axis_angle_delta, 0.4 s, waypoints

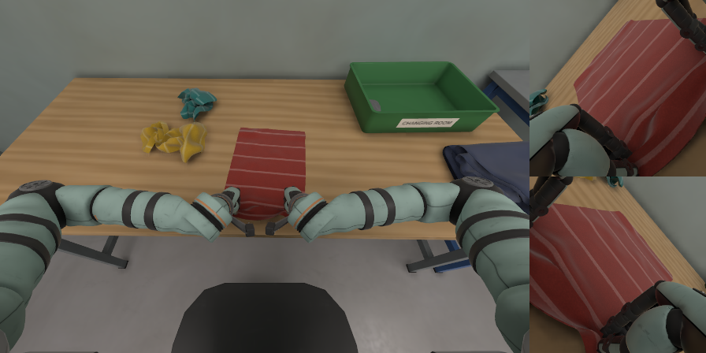R 380 -68 15, 0 0 -100, 100 6 0, 0, tips 14 33 105, 19 43 106, 4 44 105. L 379 82 14, 0 0 -100, -99 11 0, 0, tips 14 -32 105, 18 -43 106, 4 -41 106. Base. Head 0 48. Camera 145 0 535, 55 0 -84, 0 -100 0

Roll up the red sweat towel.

right position: 0.0 -0.1 0.0; rotation: -0.39 0.83 0.39 1.3; thumb: 0.2 2.4 -1.1; index: -0.3 -1.6 -0.8; middle: 0.0 -0.8 -0.4
left position: 0.1 -0.1 0.1; rotation: 0.42 0.91 0.01 1.2; thumb: 0.2 -2.6 -1.2; index: -0.2 1.7 -0.8; middle: 0.0 0.8 -0.4
base: 0.0 0.0 0.0
head: -0.1 0.0
